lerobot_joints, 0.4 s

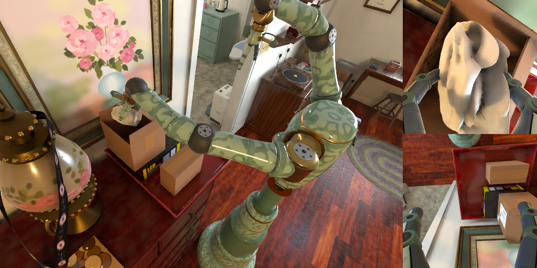R joints 150 0 -109 61 151 -106 -31, 299 55 559, 0 0 -100, 0 100 0, 83, tips 0 -50 96, 0 49 97. L joints 95 37 -80 39 -99 71 -63, 589 333 324, 50 1 -87, 37 -91 20, 51, tips 0 32 97, 0 -29 96. Torso joints 753. Camera 60 639 842, 37 -59 -72, -77 -63 13
{"right_j1.pos": 150.4, "right_j2.pos": -0.2, "right_j3.pos": -109.4, "right_j4.pos": 60.7, "right_j5.pos": 150.9, "right_j6.pos": -106.1, "right_j7.pos": -30.8, "right_grip.pos": 100, "right_thumb_x.pos": 0.0, "right_thumb_y.pos": -49.5, "right_thumb_z.pos": 96.4, "right_index_x.pos": 0.0, "right_index_y.pos": 49.0, "right_index_z.pos": 96.9, "left_j1.pos": 94.7, "left_j2.pos": 37.0, "left_j3.pos": -80.2, "left_j4.pos": 39.2, "left_j5.pos": -99.3, "left_j6.pos": 70.9, "left_j7.pos": -63.0, "left_grip.pos": 61, "left_thumb_x.pos": 0.0, "left_thumb_y.pos": 32.3, "left_thumb_z.pos": 96.6, "left_index_x.pos": 0.0, "left_index_y.pos": -29.2, "left_index_z.pos": 96.4, "t1.pos": 753.1}

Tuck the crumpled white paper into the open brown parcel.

{"right_j1.pos": 150.4, "right_j2.pos": -0.2, "right_j3.pos": -109.4, "right_j4.pos": 60.8, "right_j5.pos": 150.9, "right_j6.pos": -106.0, "right_j7.pos": -30.8, "right_grip.pos": 100, "right_thumb_x.pos": 0.0, "right_thumb_y.pos": -49.5, "right_thumb_z.pos": 96.5, "right_index_x.pos": 0.0, "right_index_y.pos": 49.0, "right_index_z.pos": 96.9, "left_j1.pos": 88.3, "left_j2.pos": 37.1, "left_j3.pos": -80.4, "left_j4.pos": 39.1, "left_j5.pos": -98.7, "left_j6.pos": 66.5, "left_j7.pos": -63.4, "left_grip.pos": 43, "left_thumb_x.pos": 0.0, "left_thumb_y.pos": 21.0, "left_thumb_z.pos": 95.9, "left_index_x.pos": 0.0, "left_index_y.pos": -12.9, "left_index_z.pos": 93.9, "t1.pos": 753.1}
